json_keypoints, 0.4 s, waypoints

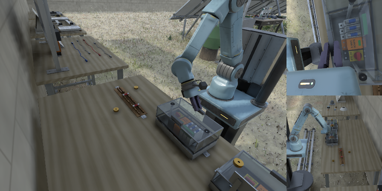R 462 124 118, -1 67 -74, 100 1 0, 11. Base. Camera 954 437 524, -46 -69 -56, -85 53 5
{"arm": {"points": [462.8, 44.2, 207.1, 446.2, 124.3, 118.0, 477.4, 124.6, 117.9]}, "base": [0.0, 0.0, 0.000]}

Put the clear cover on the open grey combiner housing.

{"arm": {"points": [462.0, 43.3, 196.4, 448.0, 124.2, 107.8, 474.7, 124.5, 107.9]}, "base": [0.0, 0.2, 0.000]}
